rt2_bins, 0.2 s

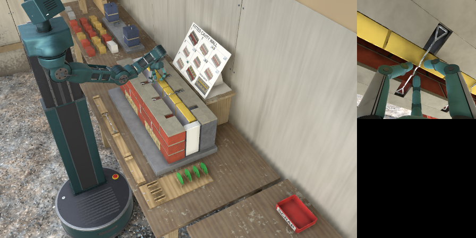R -67 561 1029, 0 2 -100, 100 -2 0, 33, tips 0 -18 152, 24 14 152, -24 14 152. Base. Camera 1457 -116 2245, -64 35 -68, 48 88 0

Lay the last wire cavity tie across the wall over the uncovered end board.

0 123 123 152 128 129 128 187 128 124 128 128 128 128 128 128 128 128 128 128
